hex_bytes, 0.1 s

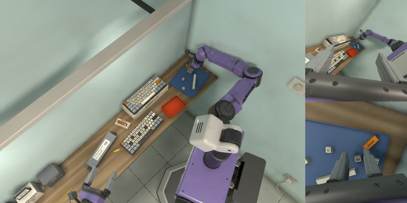R 221 1330 911, -30 95 9, 30 1 95, 34. L -227 991 166, 34 14 93, 88 -41 -26, 94. Base. Camera 1376, -2 89 45, 100 3 0

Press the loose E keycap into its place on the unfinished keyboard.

800800800800800800A43800800800800800800000800800800
